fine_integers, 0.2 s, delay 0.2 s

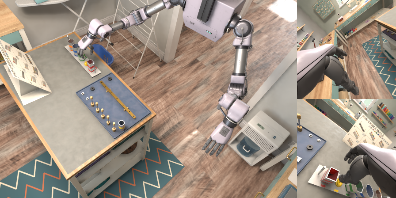R 526 -573 163, -1 -1 -100, 96 -28 0, 48, tips 15 16 124, 23 79 125, 5 78 125, -11 40 66, -27 38 60. L 592 425 293, 0 0 -100, -100 0 0, 96, tips 15 12 123, 26 -105 124, 5 -106 125, -16 -106 122, -40 -102 103. Base. Camera 1203 394 1292, -49 -30 -82, -62 78 9
52609,-57336,16328,25086,18848,-206,4757,1478,1577,12443,2337,7878,12549,500,7791,12520,-1129,4002,6642,-2705,3766,5980,59230,42509,29251,-22215,22209,10,9600,1503,1198,12309,2592,-10543,12444,500,-10619,12530,-1612,-10633,12168,-3972,-10202,10318,0,0,0

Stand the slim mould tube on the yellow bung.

54723,-48960,16338,21941,22445,-80,4792,1490,1565,12440,2353,7855,12547,500,7889,12520,-1133,3937,6591,-2714,3795,5935,59227,42515,29252,-22216,22212,1,9600,1500,1196,12309,2592,-10541,12444,500,-10617,12531,-1612,-10633,12168,-3972,-10201,10319,-6,-14,-1
